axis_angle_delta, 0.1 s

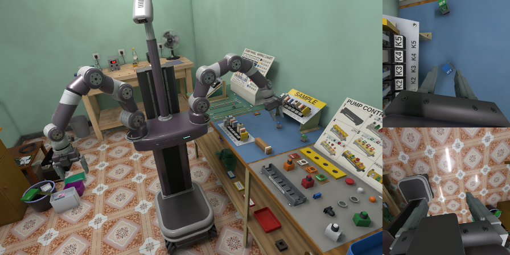R 240 -496 140, 0 0 -100, 0 -100 0, 94. L 133 677 80, 28 31 -91, -11 -93 -35, 42. Base. Camera 1147 -147 776, -84 21 -51, 30 95 -10

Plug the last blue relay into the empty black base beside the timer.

right position: 0.0 0.0 0.0; rotation: -0.53 -0.84 -0.11 0.1
left position: 0.1 0.2 -0.2; rotation: -0.26 0.63 -0.73 13.6
base: 0.0 0.0 0.0
